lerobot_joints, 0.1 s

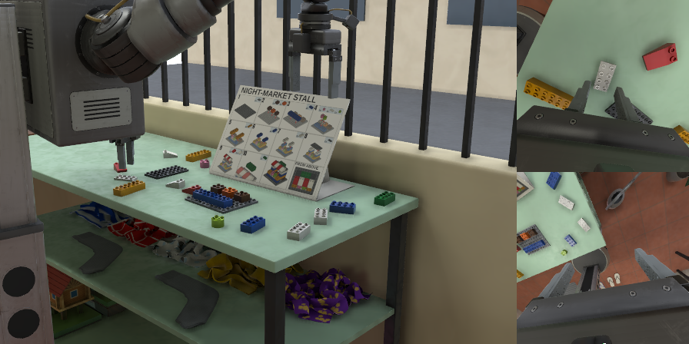R joints 132 40 -116 117 -78 29 163, 459 -292 363, 0 0 -100, 0 -100 0, 110. L joints 88 71 -118 115 -62 -13 81, 368 462 54, 0 0 -100, 77 63 0, 44. Torso joints 764. Base. Camera -402 -1291 560, 56 78 -27, 81 -59 0
{"right_j1.pos": 132.3, "right_j2.pos": 40.0, "right_j3.pos": -116.3, "right_j4.pos": 116.9, "right_j5.pos": -78.1, "right_j6.pos": 29.2, "right_j7.pos": 162.6, "right_grip.pos": 100, "left_j1.pos": 87.9, "left_j2.pos": 70.6, "left_j3.pos": -118.1, "left_j4.pos": 115.1, "left_j5.pos": -62.4, "left_j6.pos": -12.9, "left_j7.pos": 80.7, "left_grip.pos": 40, "t1.pos": 764.0, "forward.pos": 0.0, "left.pos": 0.0, "turn_left.pos": 0.0}

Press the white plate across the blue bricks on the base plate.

{"right_j1.pos": 132.3, "right_j2.pos": 40.0, "right_j3.pos": -116.3, "right_j4.pos": 116.9, "right_j5.pos": -78.1, "right_j6.pos": 29.2, "right_j7.pos": 162.6, "right_grip.pos": 100, "left_j1.pos": 87.4, "left_j2.pos": 70.6, "left_j3.pos": -118.3, "left_j4.pos": 114.7, "left_j5.pos": -61.8, "left_j6.pos": -13.1, "left_j7.pos": 79.8, "left_grip.pos": 40, "t1.pos": 763.9, "forward.pos": 0.0, "left.pos": 0.0, "turn_left.pos": 0.0}
